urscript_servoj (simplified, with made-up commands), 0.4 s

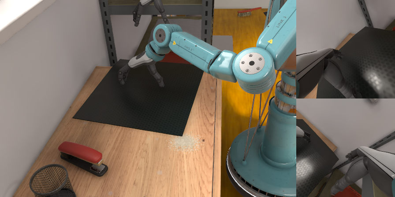R joints 87 5 -80 83 42 -88 75, 566 42 961, 0 0 -100, 100 0 0, 96, tips 15 -12 123, 21 106 124, 4 106 125. L joints 46 43 -45 98 35 -66 35, 569 250 830, 0 -1 -100, -99 11 0, 96, tips 15 22 117, 21 -117 118, 4 -117 119. Torso joints 280. Camera 333 1090 1411, 20 -78 -60, -98 -20 -8
right: servoj([1.5257, 0.0809, -1.3953, 1.4544, 0.7320, -1.5418, 1.3081])
right: rq_move(0)
right: set_thumb([0.015, -0.012, 0.123])
right: set_index([0.021, 0.106, 0.124])
right: set_middle([0.004, 0.106, 0.125])
left: servoj([0.8044, 0.7449, -0.7869, 1.7081, 0.6097, -1.1485, 0.6073])
left: rq_move(0)
left: set_thumb([0.015, 0.022, 0.117])
left: set_index([0.021, -0.117, 0.118])
left: set_middle([0.004, -0.117, 0.119])
set_torso([0.280])

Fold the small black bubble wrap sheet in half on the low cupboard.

left: servoj([0.7909, 0.7320, -0.7943, 1.6922, 0.5884, -1.1289, 0.6114])
left: set_thumb([0.015, 0.023, 0.117])
